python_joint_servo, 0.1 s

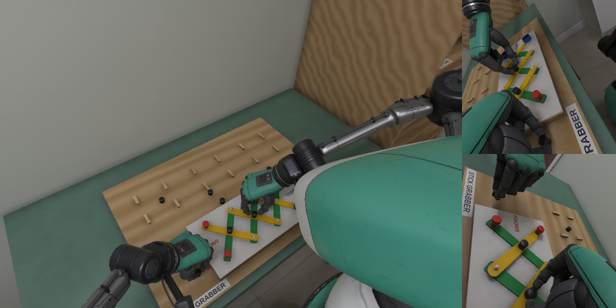R joints 124 60 -124 137 68 -38 31, 390 -76 856, 0 0 -100, 58 81 0, 7, tips 16 31 124, 16 62 126, 7 45 66, -10 42 59, -21 41 53. L joints 117 75 -119 137 100 -44 -28, 345 125 850, 0 1 -100, -15 99 1, 3, tips 15 -33 124, 16 -57 125, 6 -45 65, -10 -41 57, -21 -41 52. Torso joints 191. Base. Camera 109 220 1502, 54 -41 -73, -59 -81 2
right.servo_j([2.156, 1.047, -2.170, 2.385, 1.189, -0.661, 0.538])
right.gripper.move(0.007)
right.move_thumb(0.016, 0.031, 0.124)
right.move_index(0.016, 0.062, 0.126)
right.move_middle(0.007, 0.045, 0.066)
right.move_ring(-0.010, 0.042, 0.059)
right.move_little(-0.021, 0.041, 0.053)
left.servo_j([2.039, 1.309, -2.072, 2.389, 1.737, -0.769, -0.488])
left.gripper.move(0.003)
left.move_thumb(0.015, -0.033, 0.124)
left.move_index(0.016, -0.057, 0.125)
left.move_middle(0.006, -0.045, 0.065)
left.move_ring(-0.010, -0.041, 0.057)
left.move_little(-0.021, -0.041, 0.052)
torso.move(0.191)
base.move(0.000, 0.000, 0.000)

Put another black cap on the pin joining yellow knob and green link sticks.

right.servo_j([2.197, 1.046, -2.173, 2.391, 1.234, -0.668, 0.525])
right.gripper.move(0.017)
right.move_thumb(0.016, 0.025, 0.124)
right.move_index(0.015, 0.070, 0.126)
right.move_middle(0.007, 0.043, 0.071)
right.move_ring(-0.010, 0.041, 0.063)
right.move_little(-0.021, 0.039, 0.056)
left.servo_j([2.121, 1.169, -2.057, 2.419, 1.624, -0.725, -0.127])
left.gripper.move(0.000)
left.move_thumb(0.017, -0.044, 0.121)
left.move_index(0.017, -0.047, 0.122)
left.move_middle(0.006, -0.045, 0.063)
left.move_ring(-0.010, -0.042, 0.056)
